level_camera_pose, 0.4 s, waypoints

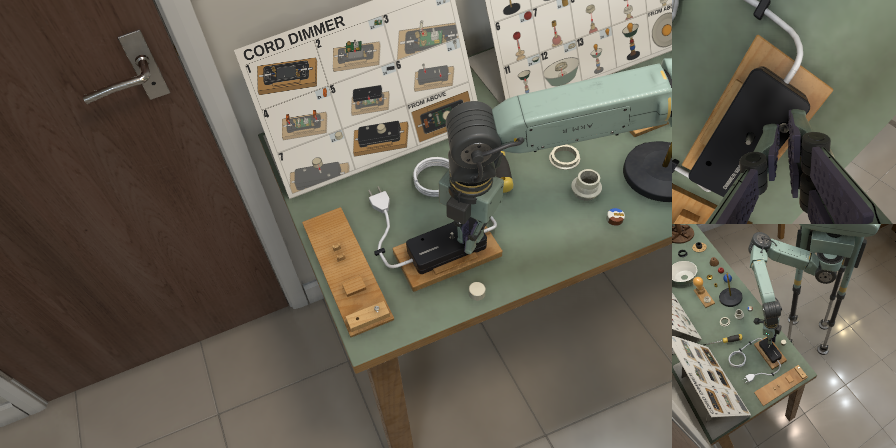R 88 898 601, -1 100 0, 81 0 -58, 7. Base. Camera 966, -12 80 58, 99 15 0
R522725400499600500581500442007 B500500500

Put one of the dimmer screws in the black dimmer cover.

R522725400499600500581500441022
